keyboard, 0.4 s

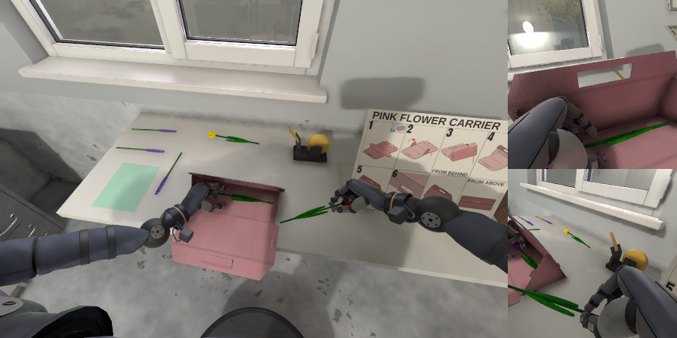R 227 525 308, -51 86 5, -29 -22 93, 0, tips 17 37 124, 16 53 126, 6 45 65, -10 42 58, -21 41 53. L -96 579 368, 66 67 35, -15 57 -81, 12, tips 15 -28 124, 15 -67 125, 6 -43 70, -10 -40 62, -21 -39 56. Base. Head 8 50. Camera 1365, 0 77 64, 100 0 0

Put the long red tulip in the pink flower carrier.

R> a19 r14 s23 k3 e5 l8 thumb -1 0 0 index 0 -2 -1 L> a4 r16 s12 z3 index 0 -1 0 middle 0 0 1 ring 0 0 1 little 0 0 1
